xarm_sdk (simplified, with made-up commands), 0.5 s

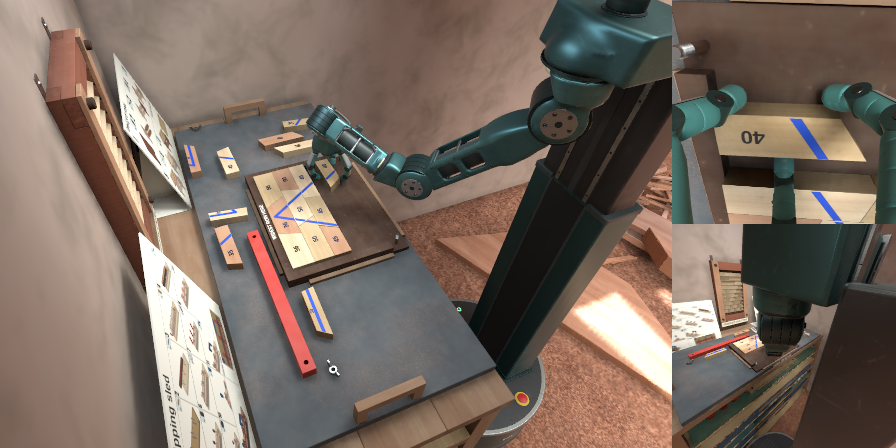R 379 -417 56, -7 -5 -100, 47 88 -8, 66, tips 0 -41 153, 36 21 152, -35 20 153. Base. Camera 748 512 872, -27 -64 -72, -93 38 1
arm.set_servo_cartesian([378.8, -417.1, 55.9, -175.4, -2.3, 151.8])
arm.set_gripper_position(381)
arm.move_thumb(0.0, -41.5, 152.8)
arm.move_index(36.2, 20.9, 152.5)
arm.move_middle(-35.4, 20.4, 152.6)
base.move(0.0, 0.0, 0.0)

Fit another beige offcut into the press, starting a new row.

arm.set_servo_cartesian([378.9, -417.4, 61.8, -184.9, 9.7, 150.4])
arm.set_gripper_position(379)
arm.move_thumb(0.0, -41.6, 152.9)
arm.move_index(35.7, 20.9, 152.3)
arm.move_middle(-35.7, 20.9, 152.6)
base.move(-0.2, 0.0, 0.0)
